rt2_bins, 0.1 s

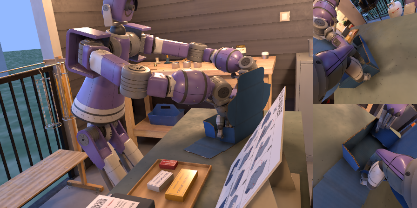R 546 -118 12, -8 -25 -97, 26 93 -26, 0, tips 18 34 108, 20 48 105, 6 45 62, -10 43 56. L 570 91 45, 13 -11 -98, 38 92 -5, 17, tips 15 -24 124, 15 -69 126, 7 -44 71, -10 -41 64. Base. Camera 763 -1093 468, -43 86 -28, 90 41 -11

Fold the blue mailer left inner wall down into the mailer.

0 128 128 128 128 128 128 255 128 128 128 128 128 128 128 128 128 128 128 128 128 128 128 128 128 128 220 128 125 128 128 130 127 128 128 128 128 128 128 128 128 128
